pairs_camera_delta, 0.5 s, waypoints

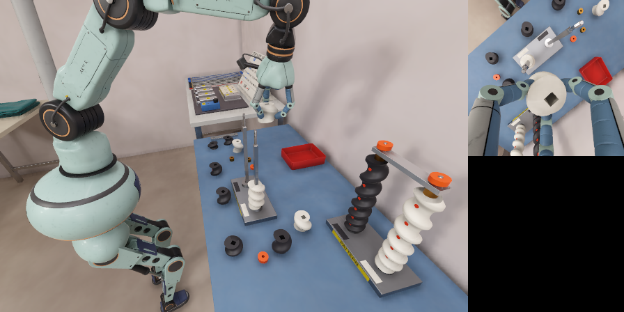R 95 -124 592, -5 68 73, 82 -39 42, 36, tips 0 -24 146, 23 14 145, -24 15 145. Base. Camera 619, -7 -83 -56

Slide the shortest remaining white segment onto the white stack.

position x=-31 y=+22 z=-6 rotation rx=+6.1 ry=-1.7 rz=+1.8 grip=-15 thumb thumb_x=+0 thumb_y=+3 thumb_z=-1 index index_x=-15 index_y=-3 index_z=-6 middle middle_x=+15 middle_y=-4 middle_z=-6 | base forward=+0 left=+0 turn_left=+0.0
